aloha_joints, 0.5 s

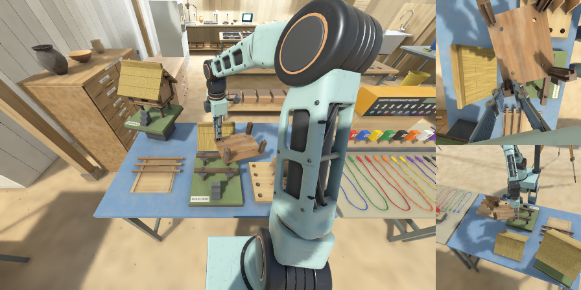R joints 6 28 30 93 -16 64 100, 518 136 191, 0 -2 -100, -95 -31 1, 22. Torso joints 339. Base. Head 0 47. Camera 0 135 651, 69 0 -73, 0 -100 0
[0.106, 0.480, 0.526, 1.618, -0.284, 1.124, 1.750, 0.16, 0.339, 0.000, 0.000, 0.000, 0.001, 0.816]

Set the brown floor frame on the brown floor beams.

[-0.092, 0.494, 0.517, 1.594, -0.275, 1.147, 2.235, 0.00, 0.340, 0.000, 0.000, 0.000, 0.000, 0.816]
